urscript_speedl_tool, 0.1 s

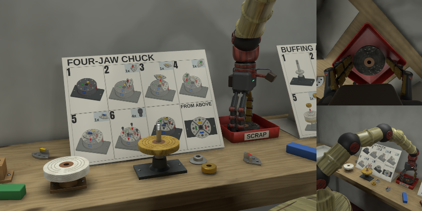R 260 361 1055, 0 100 -1, 50 0 87, 110. Camera 381, -1 26 97, 100 3 0

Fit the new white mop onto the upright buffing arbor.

speedl(in_tool([-0.001, 0.003, -0.064, 0.00, 0.00, 0.00]), a=5)
rq_move(42)
